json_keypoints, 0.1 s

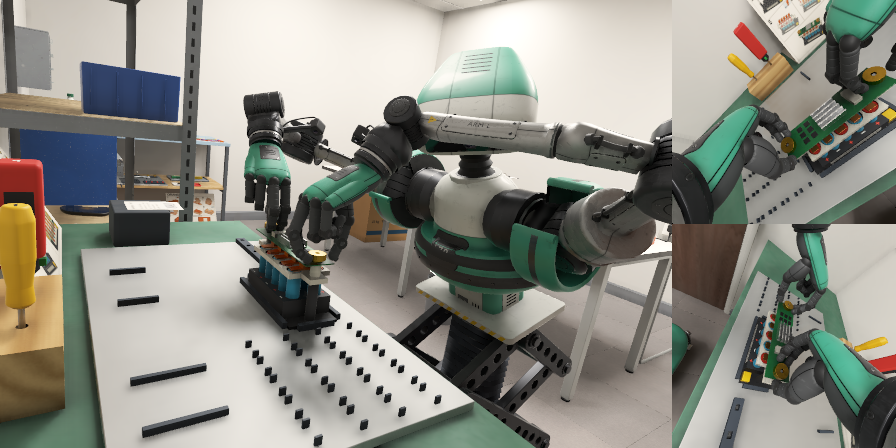R 510 -82 124, -1 0 -100, 25 97 0, 29, tips 15 24 124, 24 68 125, 6 69 125, -10 41 64, -22 40 58. L 509 85 124, 0 1 -100, -99 13 0, 29, tips 15 -25 124, 24 -69 126, 6 -69 125, -10 -40 66, -22 -39 60. Base. Camera 821 587 313, -54 -81 -24, -84 52 13
{"right": {"points": [511.1, -82.4, 244.3, 504.0, -106.2, 124.4, 516.1, -58.6, 124.2], "thumb": [14.9, 24.4, 123.9], "index": [24.0, 68.4, 125.0], "middle": [5.8, 68.8, 125.0], "ring": [-10.3, 40.7, 63.6], "little": [-22.0, 39.7, 57.7]}, "left": {"points": [509.3, 83.9, 244.5, 485.0, 87.7, 124.5, 533.7, 81.5, 124.5], "thumb": [14.9, -25.0, 124.4], "index": [23.5, -69.1, 125.7], "middle": [6.1, -69.0, 125.1], "ring": [-9.9, -40.3, 66.2], "little": [-21.6, -38.8, 59.9]}, "base": [0.0, 0.0, 0.000]}

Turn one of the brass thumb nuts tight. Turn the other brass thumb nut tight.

{"right": {"points": [510.9, -82.7, 245.5, 503.6, -107.3, 125.6, 516.1, -58.2, 125.5], "thumb": [14.9, 22.1, 123.9], "index": [24.0, 71.4, 125.0], "middle": [6.3, 71.8, 125.0], "ring": [-10.3, 40.7, 65.6], "little": [-21.7, 39.7, 58.1]}, "left": {"points": [509.1, 84.2, 245.8, 484.2, 88.3, 125.8, 534.1, 81.6, 125.8], "thumb": [14.8, -22.6, 124.4], "index": [23.6, -71.1, 125.7], "middle": [6.1, -71.1, 125.1], "ring": [-9.9, -40.4, 66.2], "little": [-21.4, -38.7, 59.9]}}
